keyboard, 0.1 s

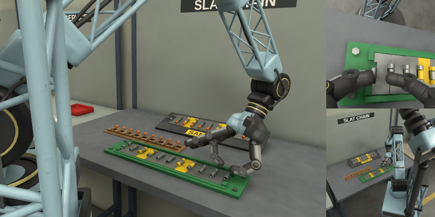R 187 350 642, -47 84 -27, -81 -28 52, 17, tips 0 -22 158, 30 125 157, 0 19 160, -30 124 158. Camera 394, 1 26 96, 100 -2 0

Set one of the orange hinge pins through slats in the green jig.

> a14 r5 w16 i1 e4 x1 ring 0 1 -1
